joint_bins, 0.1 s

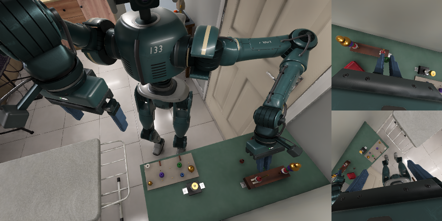R joints 136 5 -104 71 -44 97 -117, 415 25 1321, 0 0 -100, 0 -100 0, 110. L joints 88 114 -105 132 52 -60 -118, 312 498 1010, 43 27 -86, 54 -84 0, 15. Torso joints 486. Base. Camera 538 243 1609, -52 -22 -82, -29 96 -8

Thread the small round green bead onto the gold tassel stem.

128 128 128 128 128 128 128 255 128 128 130 125 132 130 123 1 128 128 128 128
